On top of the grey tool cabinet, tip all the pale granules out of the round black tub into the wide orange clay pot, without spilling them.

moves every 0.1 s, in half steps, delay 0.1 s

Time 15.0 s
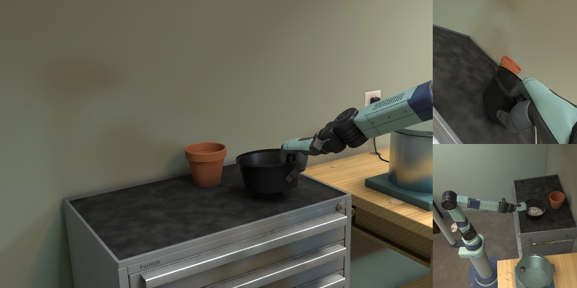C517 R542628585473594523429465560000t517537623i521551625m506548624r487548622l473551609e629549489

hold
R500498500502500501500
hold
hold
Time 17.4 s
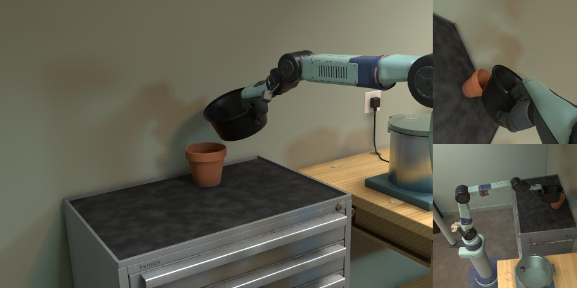C517 R522594611502589546418475551000t517537624i521550625m502547623r487547621l473552610e605552501

R470496540521504458500t500533483i497477487r501495497l501497499
R471498538521506458500
R473500535521508458500
R474502533523508458500
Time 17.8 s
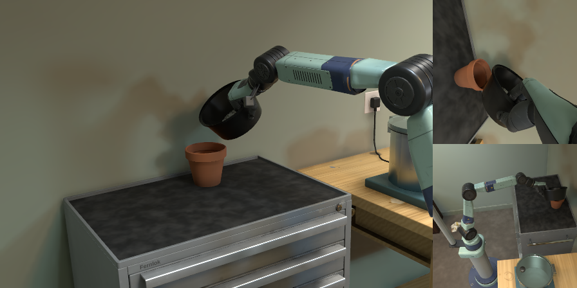C517 R518593618523580556414489551000t516536624i521550625m502547623r487546621l474552609e593556505

R477504530523508458500
R481506526524508460500r501497499l499498499
R484508523524508460500
R485508519522508462500
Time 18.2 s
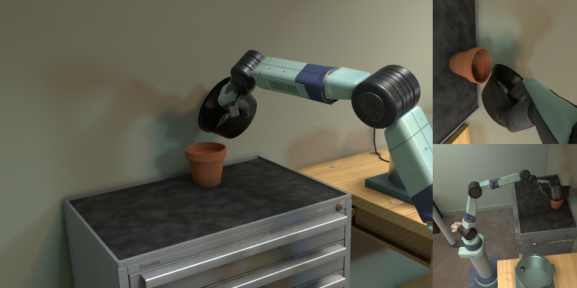C517 R515593624543565563416503554000t516536624i521550625m502547623r487546621l474552609e580562507

R488508516521506465500m503492494r501496498
R491510513520506469500
R492510509519504472500
R496514507514504477500
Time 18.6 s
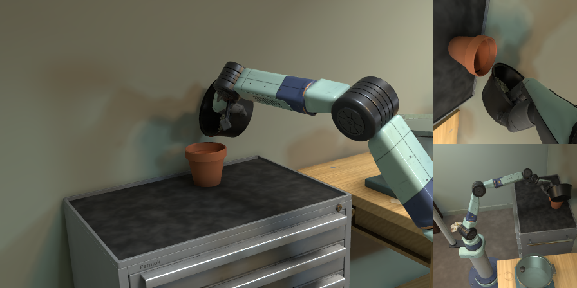C517 R513594627557547568420513558000t516536624i521549625m502547623r487546621l473552609e571567507

R497514503510502485500
R499512502508502491500
Rt499534483i497478488
hold
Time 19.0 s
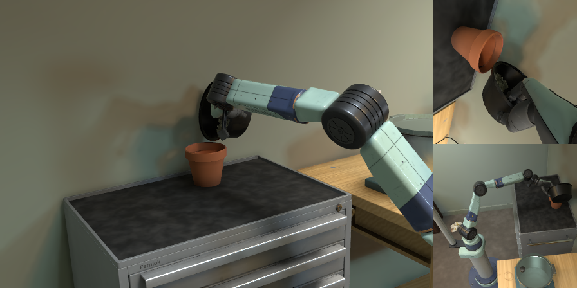C517 R513596628562536569422518561000t516536624i521549625m503547623r487546621l473552609e567570506

hold
R500498500500500500500
hold
R498498499501500498500
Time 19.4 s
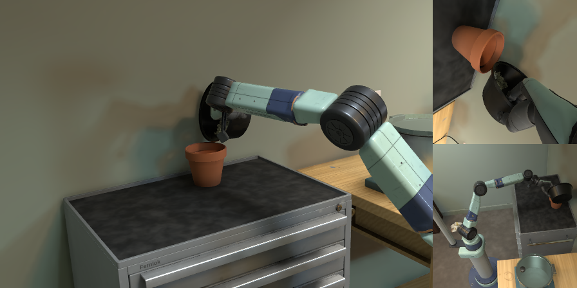C517 R513596628563535569423518561000t516536624i521549625m503547623r487546621l473552609e566571506

R498500499503500495500
R493500496507502490500
R490498495509504487500m503491494l498498500
R485498492511506482500
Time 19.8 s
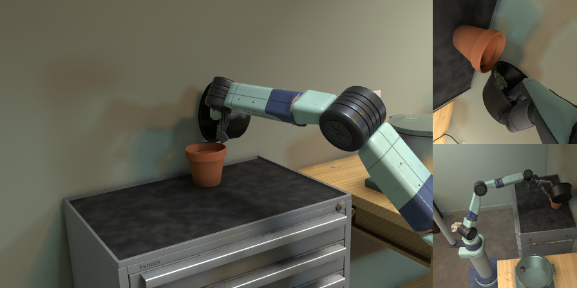C517 R512596628564533570423519561000t516536624i521549625m503547623r487546621l473552609e565571506

R485496492513506482500
R485498492513508482500l499497499
R488498493512508484500
R488498493510506485500
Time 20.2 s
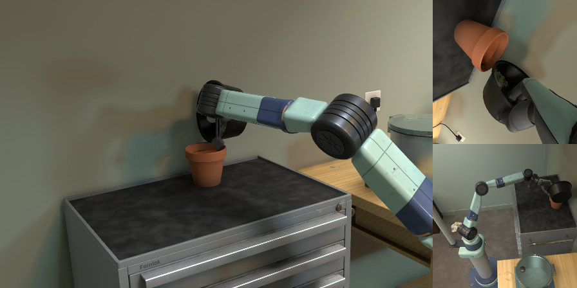C517 R510595626569522569428523565000t516536624i521549625m502547623r487546621l472551610e561575504

R488496495511506486500
R491496496509506487500
R491498496509506489500
R493498496507504490500
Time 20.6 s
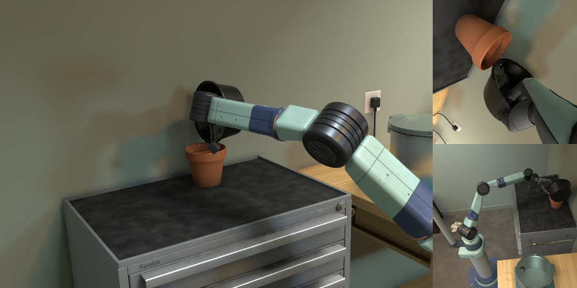C517 R509595625573512567432525569000t516536624i521548625m503547623r487546621l472551609e557579504

R493500496508504491500t499535482m503491494
R493498496506504492500
R493498498506504492500
R493498498506504492500
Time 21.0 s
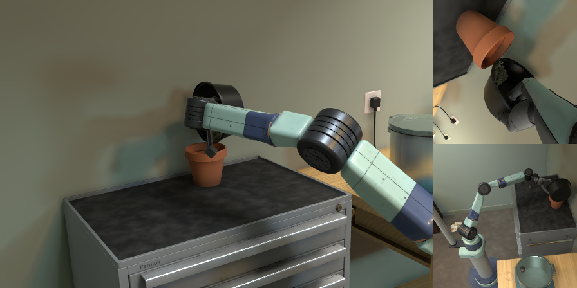C517 R507594625575506566435526572000t515535624i521548625m503547623r487546621l472551609e554582504

R495500497506504492500
R495498497507504494500
R493498496507502494500
R493498498507502494500
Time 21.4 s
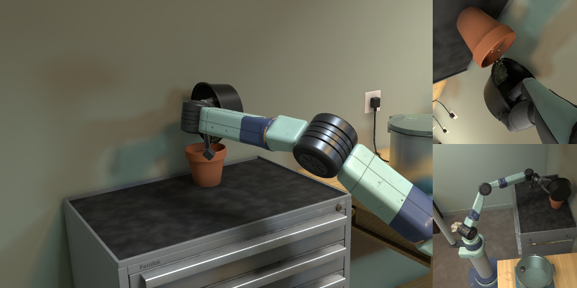C517 R507594624577501564438526574000t515535624i521548625m503547623r487546621l472550609e552584505

R493500496506504492500
R495498497508504491500
R493498498508504491500
R493498498507502494500
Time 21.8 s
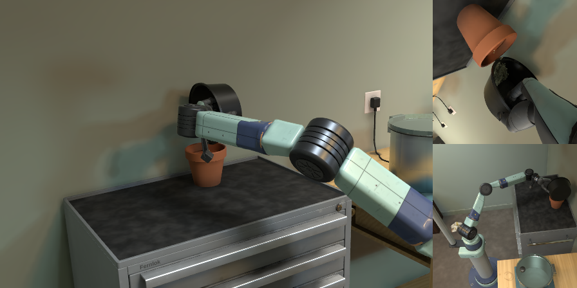C517 R506594624578495563440527576000t515535624i521548625m503547623r487546621l472550609e550587505

R493500496507502494500
R495500497507502494500
R494500495506502492500
R493498498506502492500
